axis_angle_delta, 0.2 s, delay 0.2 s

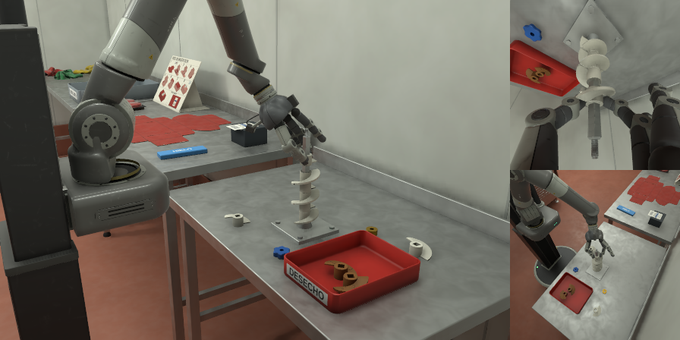R 587 34 228, 41 -40 -82, 76 65 5, 26, tips 0 -27 176, 30 100 175, 0 22 177, -30 100 175. Camera -141 -956 610, 47 82 -33, 86 -50 -1

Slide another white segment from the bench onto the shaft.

position: -0.1 0.0 -1.9; rotation: 0.15 -0.36 0.92 0.1; gripper: 1.1; thumb: 0.0 1.5 -0.5; index: 0.0 0.0 0.0; middle: 0.0 -2.1 -0.8; ring: 0.0 0.0 0.0
